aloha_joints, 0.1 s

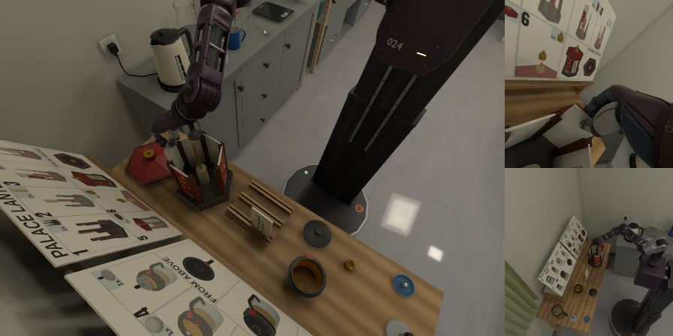R joints 94 44 -126 79 50 -63 108, 600 -355 221, 7 -10 -99, 62 -77 12, 0, tips 13 33 104, 20 45 105, 5 45 106, -9 36 47, -18 35 42. Torso joints 829. Base. Camera 757 77 732, -41 -35 -84, -66 75 1
[1.636, 0.768, -2.191, 1.372, 0.867, -1.102, 1.884, 0.00, 0.013, 0.033, 0.104, 0.020, 0.045, 0.105, 0.005, 0.045, 0.106, -0.009, 0.036, 0.047, -0.018, 0.035, 0.042, 0.829, 0.000, 0.000, 0.000]

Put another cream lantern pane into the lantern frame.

[1.529, 0.752, -2.134, 1.311, 0.807, -1.076, 1.905, 0.00, 0.014, 0.046, 0.099, 0.019, 0.039, 0.102, 0.004, 0.039, 0.103, -0.009, 0.036, 0.046, -0.018, 0.035, 0.043, 0.831, 0.000, 0.000, 0.000]
